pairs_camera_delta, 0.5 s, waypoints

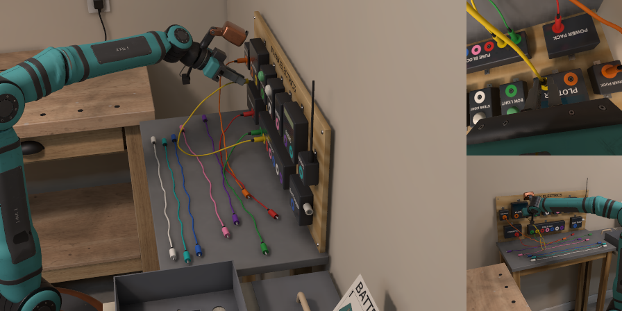R 20 -220 2039, 82 39 41, -18 -51 84, 13. Camera 1088, -3 -85 -52

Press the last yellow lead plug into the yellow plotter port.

position x=+2 y=-1 z=-1 rotation rx=+0.1 ry=+0.1 rz=+0.0 grip=-13
